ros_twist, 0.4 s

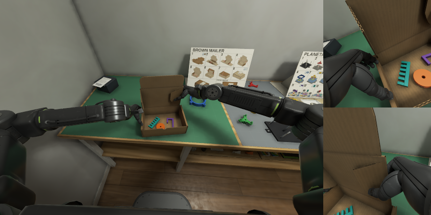R 571 -52 140, -13 76 -64, 97 23 7, 5, tips 12 21 105, 18 38 104, 4 38 106, -10 38 102, -23 40 92. L 467 123 84, 4 -32 -95, -98 -18 2, 70, tips 15 2 105, 19 -81 106, 4 -79 106, -11 -81 102, -23 -80 90. Base. Head 2 47. Camera 128 3 527, 68 2 -73, 4 -100 0

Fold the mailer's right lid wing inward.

right_twist: {linear: {x: -0.018, y: -0.011, z: -0.002}, angular: {x: 0.00, y: 0.00, z: 0.00}}
right_gripper: {position: 0.007}
right_thumb: {thumb_x: 0.002, thumb_y: -0.017, thumb_z: 0.001}
right_index: {index_x: 0.001, index_y: 0.006, index_z: 0.001}
right_middle: {middle_x: 0.000, middle_y: 0.008, middle_z: -0.001}
right_ring: {ring_x: 0.000, ring_y: 0.006, ring_z: 0.001}
right_little: {little_x: 0.000, little_y: 0.005, little_z: 0.000}
left_twist: {linear: {x: 0.000, y: 0.000, z: 0.000}, angular: {x: 0.00, y: 0.00, z: 0.00}}
left_gripper: {position: 0.055}
left_thumb: {thumb_x: 0.000, thumb_y: 0.000, thumb_z: 0.000}
left_index: {index_x: 0.000, index_y: 0.000, index_z: 0.000}
left_middle: {middle_x: 0.000, middle_y: 0.000, middle_z: 0.000}
left_ring: {ring_x: 0.000, ring_y: 0.000, ring_z: 0.000}
left_little: {little_x: 0.000, little_y: 0.000, little_z: 0.000}
cmd_vel: {linear: {x: 0.000, y: 0.000}, angular: {z: 0.000}}
head: {pan: 0.00, tilt: 0.00}
